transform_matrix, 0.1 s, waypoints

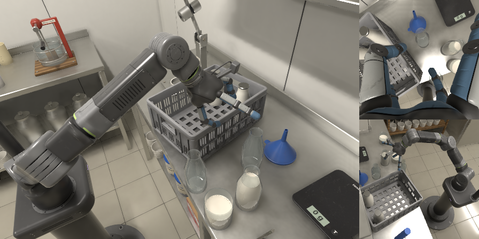R 622 -242 285, 54 -11 -84, -81 -35 -47, 74, tips 0 -45 147, 115 0 129, 0 45 147, -115 0 129. Camera 321 -669 716, 26 70 -66, 90 -43 -10
matrix: 0.239 -0.808 0.539 0.622 -0.930 -0.350 -0.112 -0.242 0.279 -0.474 -0.835 0.285; gripper: 0.074; thumb: 0.000 -0.045 0.147; index: 0.115 0.000 0.129; middle: 0.000 0.045 0.147; ring: -0.115 0.000 0.129

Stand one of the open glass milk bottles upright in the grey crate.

matrix: 0.549 -0.498 0.671 0.666 -0.535 -0.826 -0.176 -0.271 0.643 -0.262 -0.720 0.273; gripper: 0.075; index: 0.114 0.000 0.129; ring: -0.114 0.000 0.129
